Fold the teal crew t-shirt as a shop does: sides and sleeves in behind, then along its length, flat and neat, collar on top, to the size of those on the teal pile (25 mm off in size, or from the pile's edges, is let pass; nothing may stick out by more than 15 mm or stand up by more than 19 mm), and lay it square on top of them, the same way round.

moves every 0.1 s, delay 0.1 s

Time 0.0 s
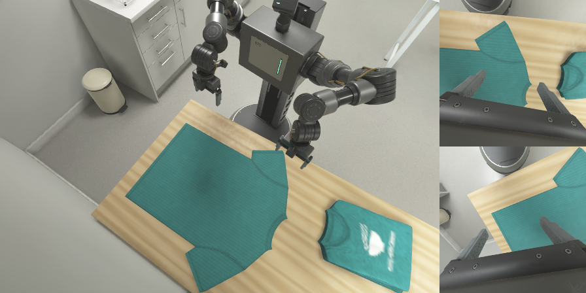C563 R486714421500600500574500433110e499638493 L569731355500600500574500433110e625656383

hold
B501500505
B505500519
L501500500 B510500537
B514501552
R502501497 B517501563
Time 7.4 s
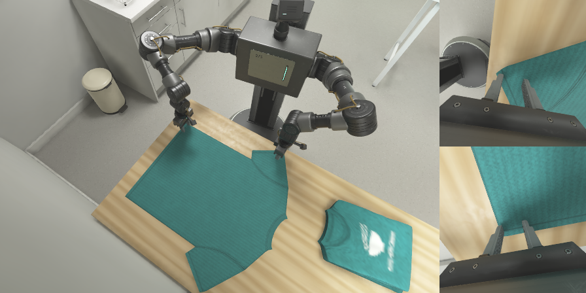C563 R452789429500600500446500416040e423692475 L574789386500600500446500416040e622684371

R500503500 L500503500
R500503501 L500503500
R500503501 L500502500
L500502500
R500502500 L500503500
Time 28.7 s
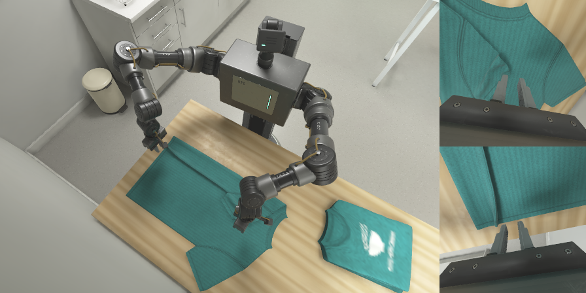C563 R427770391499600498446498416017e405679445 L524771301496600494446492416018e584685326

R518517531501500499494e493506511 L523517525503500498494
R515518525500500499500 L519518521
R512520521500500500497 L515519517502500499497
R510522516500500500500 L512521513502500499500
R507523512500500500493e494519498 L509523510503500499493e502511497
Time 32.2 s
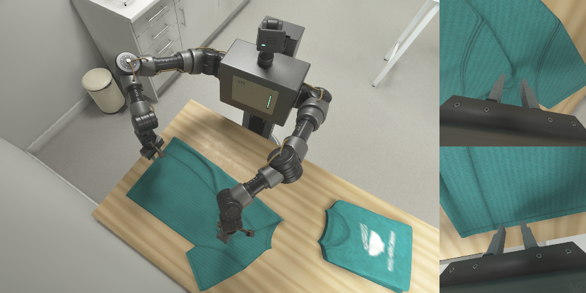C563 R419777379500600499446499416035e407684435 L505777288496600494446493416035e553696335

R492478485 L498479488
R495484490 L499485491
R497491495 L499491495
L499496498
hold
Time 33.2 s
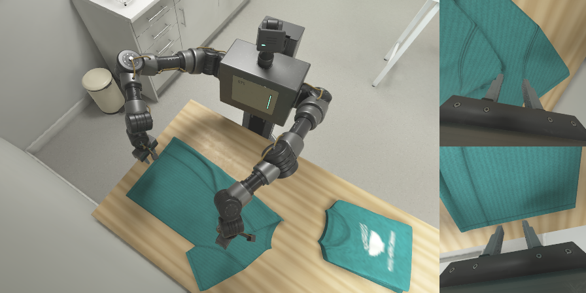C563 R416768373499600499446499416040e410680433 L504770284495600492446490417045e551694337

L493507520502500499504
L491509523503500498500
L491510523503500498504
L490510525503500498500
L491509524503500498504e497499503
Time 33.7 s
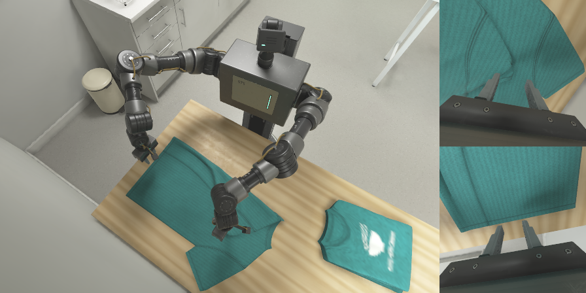C563 R416768373499600499446499416040e410680433 L501773292497600495446494416054e550695338

L492509523503500498500
L492508522503500498500
L493507519
L495505513502500500500
L498503506501500500500
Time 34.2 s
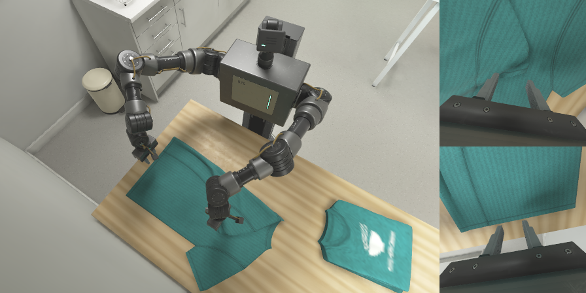C563 R416768373499600499446499416040e410680433 L496777303500600499446499416058e547695339

L500501502501500500503
hold
hold
hold
L500500500
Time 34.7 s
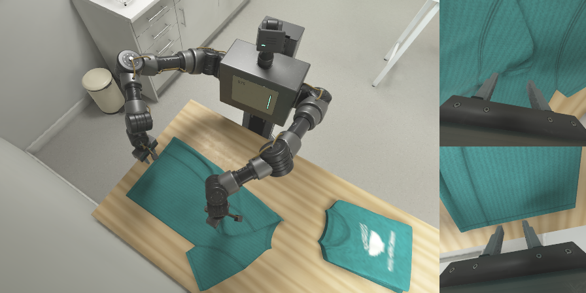C563 R416768373499600499446499416040e410680433 L496778305500600500446500416061e547695339

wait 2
L500500499500498500497
L500502498500496500493
L499504496500492500500
L499506495500489500488
L499507494500487500500
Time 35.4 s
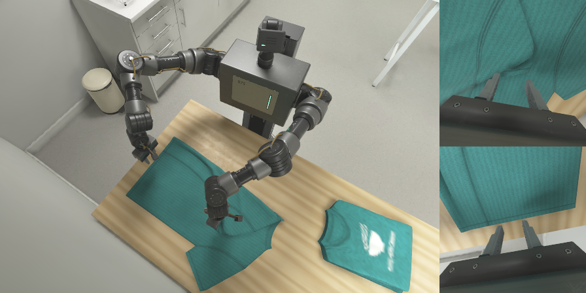C563 R416768373499600499446499416040e410680433 L496779304500600500452500412049e546697339

L499508494500486500496
L499509495500486500500
L499510496500486500495
L500510496500486500500
L500511497500486500496
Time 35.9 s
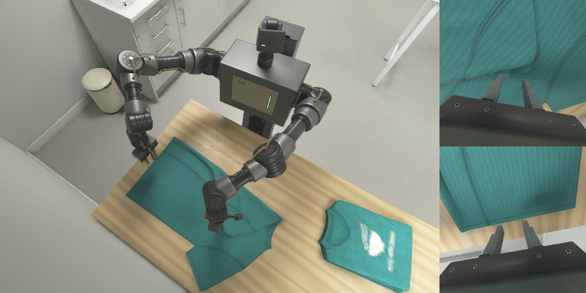C563 R416768373499600499446499416040e410680433 L495784301500600501476500403040e543704341

L500511498499487500500
L499511499499488500500
L500509499500490500500
L500506500500493500500e499504501
L500503500e501499500
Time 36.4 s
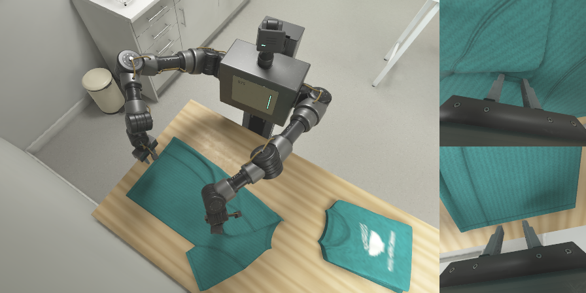C563 R416768373499600499446499416040e410680433 L495788300500600500494500400036e541708342

L500501500500499500497
hold
hold
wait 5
L500501500
hold
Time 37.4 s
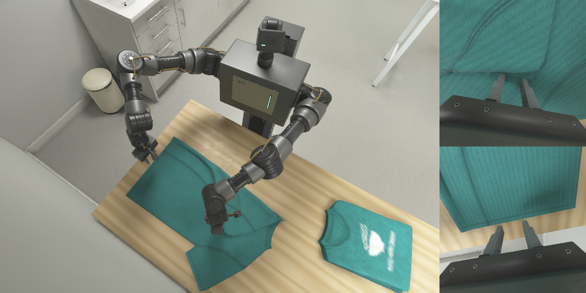C563 R416768373499600499446499416040e410680433 L495789300500600500495500400033e541708341

L500502500
hold
L500501500
L500501500
L500502501500500500495
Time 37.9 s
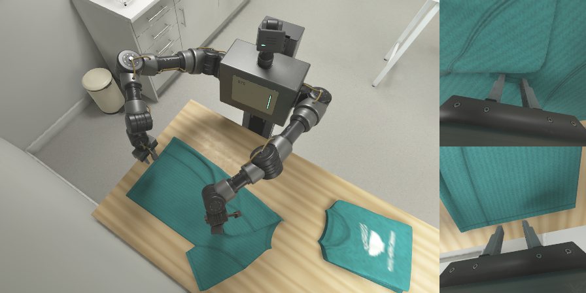C563 R416768373499600499446499416040e410680433 L495789300500600500495500400033e541708341

L500502502
L501501503500500500494
L501501503
L501501503500500500495
L500501503
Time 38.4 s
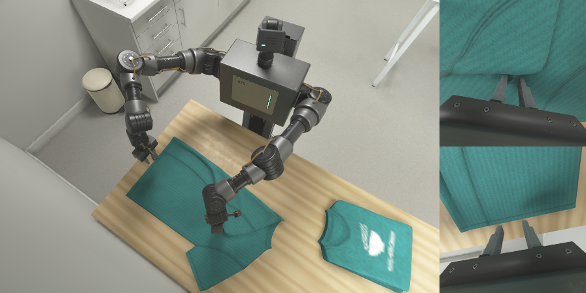C563 R416768373499600499446499416040e410680433 L495790301500600500495500400018e542708340

L500501504500500500495
L500501504
L500501503500500500496
L500501503
L501501503500500500497
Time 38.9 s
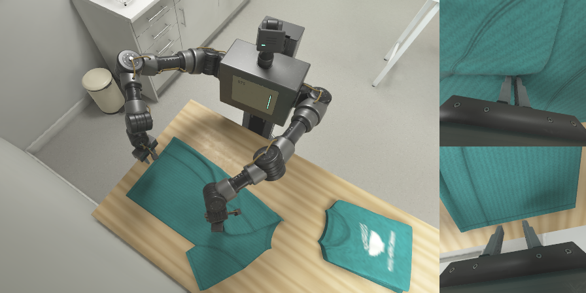C563 R416768373499600499446499416040e410680433 L495790303500600500495500400009e544707340

L501501504
L501501504
L500501504
hold
hold
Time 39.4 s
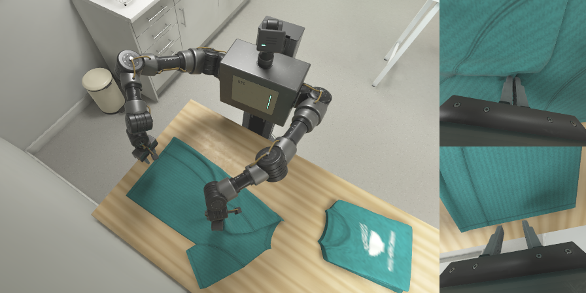C563 R416768373499600499446499416040e410680433 L495790304500600500495500400004e545707338

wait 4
L501499501
L501496501501499500500
L502492501
L502488501500498500500
L503486501500498500500e507486497
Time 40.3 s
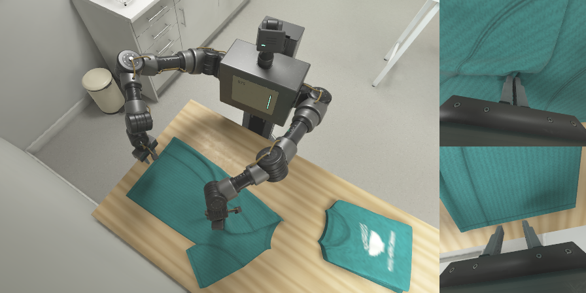C563 R416768373499600499446499416040e410680433 L496789305500600500496500400004e546705338

L503486501500498500500e507484498
L504487501500498500500
L503487501500498500500
L503489501
L502492501501499500500
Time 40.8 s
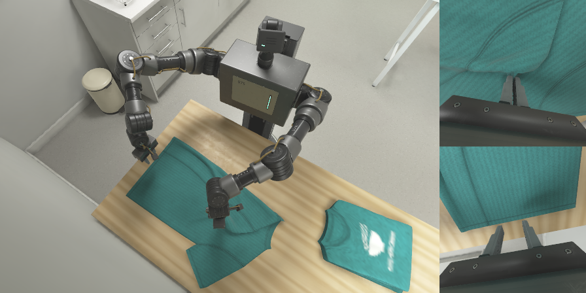C563 R416768373499600499446499416040e410680433 L497782305500600500499500400004e549699337

L502496501
hold
L500500500
hold
hold
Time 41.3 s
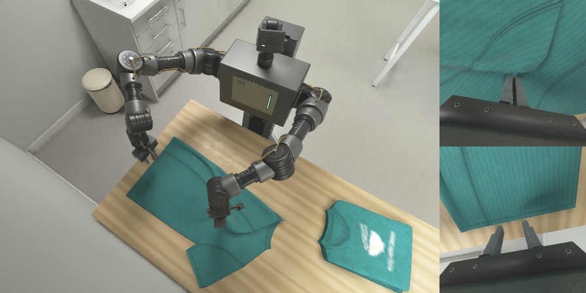C563 R416768373499600499446499416040e410680433 L498781305500600501500501400004e549698337

hold
L501495501
L503490502499501500500
L506483503499502500500e511480498
L508477505500503500500
L511470507500504500500
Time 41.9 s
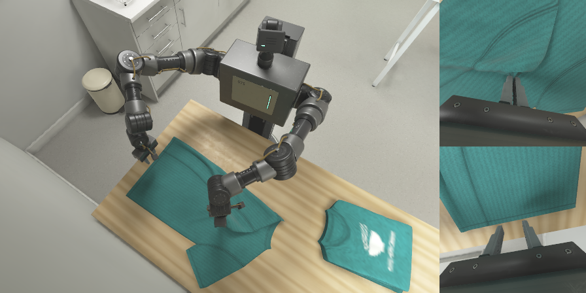C563 R416768373500600499446499416040e410680433 L499776306500600500498500400004e553692336

L513466509500504500500e518469500
L515463511500505500500e521463502
L517462514501505500500
L519463516501506500500
L519466517500506500500e525466506
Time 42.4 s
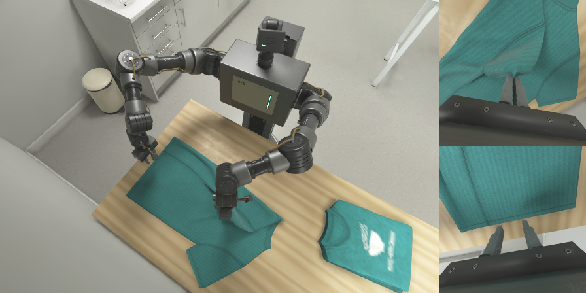C563 R416768373500600499446499416040e410680433 L506760311500600500490500400004e563677336

L520470519500506500500e525467507
L521473521501506499500
L521475522501506499500
L522478522500506500500
L523481524500506500500e528480504
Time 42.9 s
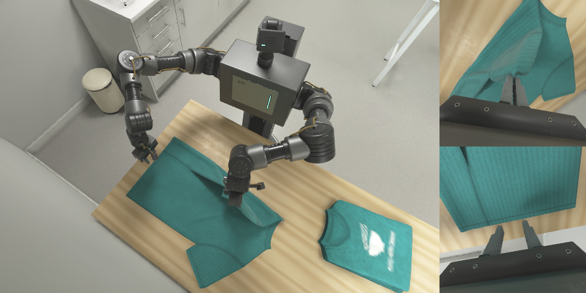C563 R416768374500600499446499416040e410680433 L514747320500600500481500402004e573666339

L523484525501506500500e527477509
L524486527501506500500e526479510
L525489529501505500500e528484507
L525492531500505500500e528490503
L526495531500506500500e526492502
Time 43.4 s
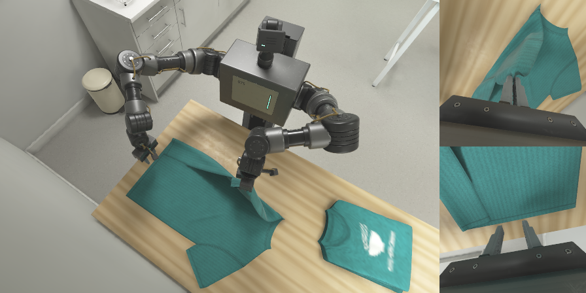C563 R416768374500600499446499416040e410681433 L526740332500600500472500404004e587656342

L526497531501506499500
L524499530501505499500
L520501526501504500500
L517502522500504500500
L513503515
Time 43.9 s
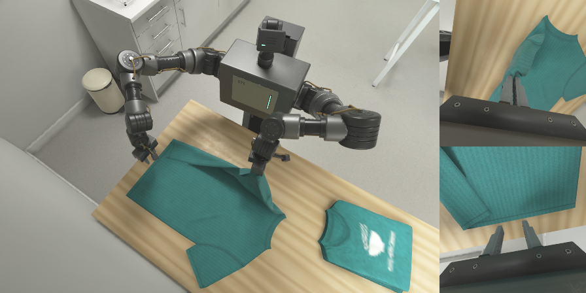C563 R416768374500600499446499416040e410680433 L538738348500600500463500407004e601653342

L508502511
L504501506501501500500
hold
hold
hold
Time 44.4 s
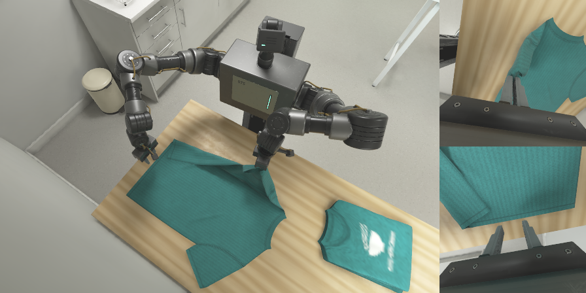C563 R416768373499600499446499416040e410680433 L541739351500600500461500408004e602654342

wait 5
L500500500
L499501498500499500500
L497502495500498500500
L494503490500496500500
L492505486500494499500
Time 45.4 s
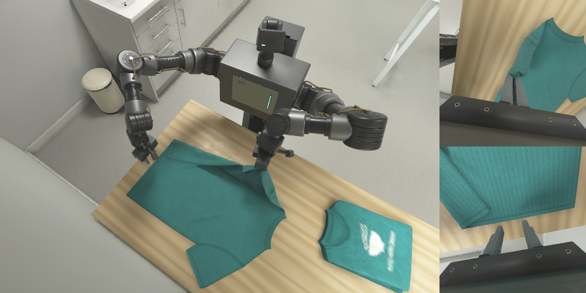C563 R416768373499600499446499416040e410680433 L541740350500600501463500407004e601654341

L489508482500492500500
L487510480500491500500e487506496
L486512477499490500500
L486513476499489500500
L485514476499489500500
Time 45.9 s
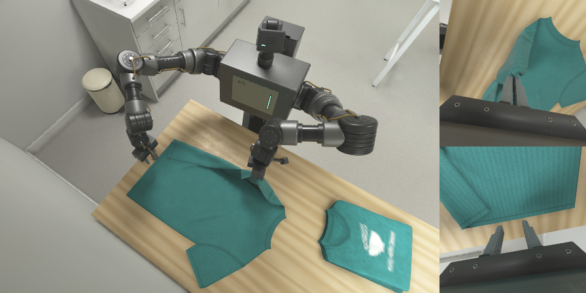C563 R416768373499600499446499416040e410680433 L535744341500600500476501403004e595658339

L485515477500489500500
L486515476500489500500
L486514477500489500500
L486515478499489500500
L486516478499488500500
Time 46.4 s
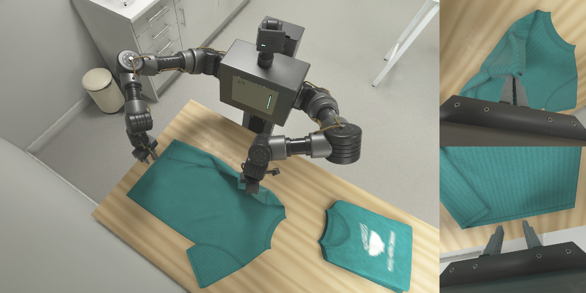C563 R416768373499600499446499416040e410680433 L528751329500600501495501400004e586665335

L487517478499488500500
L487518479500489501500
L488519480500489501500e485514496
L488521481500489500500
L489522482499488500500
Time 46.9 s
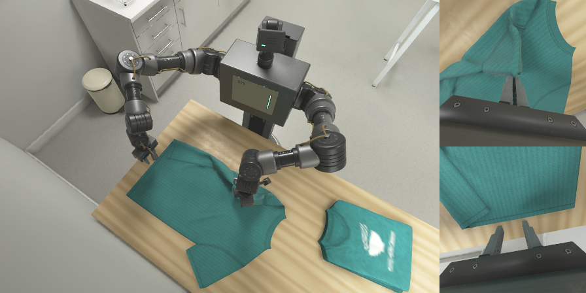C563 R416768373499600499446499416040e410680433 L521760319500600501514501401004e578672333

L489524483499488500500
L491524484499489500500
L492523486500491500500
L493519489500492501500
L495516491500493501500
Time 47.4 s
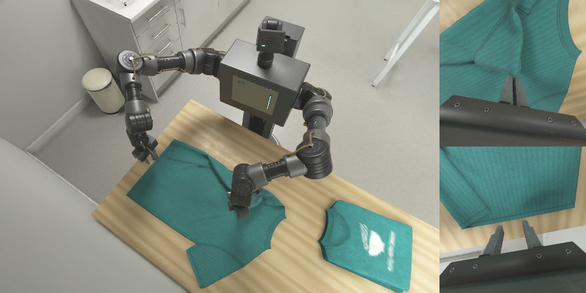C563 R416768373499600499446499416040e410680433 L517771312501600501531501405004e572682331

L497512494499495500500
L498508496499497500500
L499504499
L499501500500499500500
L500500500
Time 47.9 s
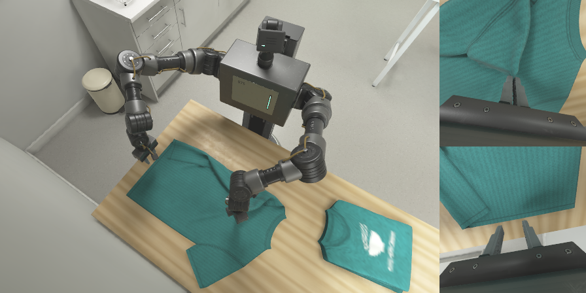C563 R416768373499600499446499416040e410680433 L515776309500600500537500407004e570685330

hold
hold
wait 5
R502500501500502500500
R505500503500504500500
R508500505500507500500
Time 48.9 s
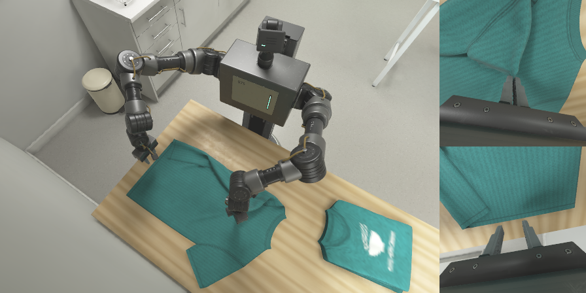C563 R417768374499600499445499417040e410681433 L515776309500600500538500407004e570685330

R511500507500510500500
R514501508500514500500
R516502510500516500497
R517504510500518500500
R517505510500519500500e498501503
